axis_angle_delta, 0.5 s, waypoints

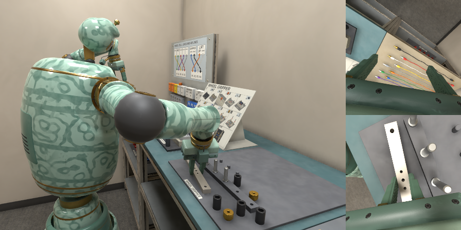R 290 -400 26, 16 27 -95, 86 -51 0, 24. L 378 298 273, 21 0 -98, -1 100 0, 110. Base. Camera -214 -864 388, 63 74 -24, 76 -65 0

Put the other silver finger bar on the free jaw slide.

right position: 1.5 0.8 6.9; rotation: -0.08 -0.07 -0.99 2.3; gripper: 0.0
left position: 0.0 0.0 0.0
base: 0.0 0.0 0.0
